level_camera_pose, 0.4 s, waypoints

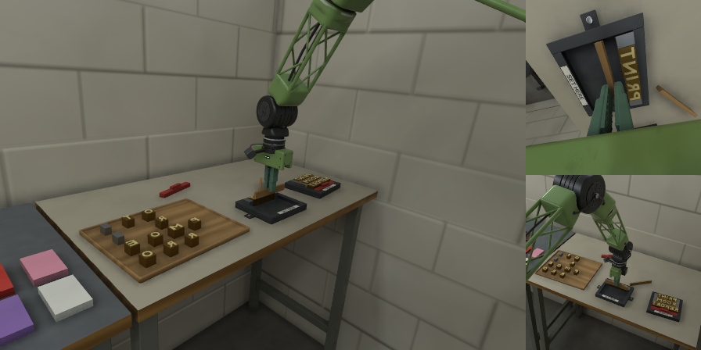R 48 345 917, 0 100 0, -74 0 68, 7. Base. Camera 395, 2 30 95, 100 -8 0
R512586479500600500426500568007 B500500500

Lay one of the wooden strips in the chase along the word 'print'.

R512590479497600498426499568000
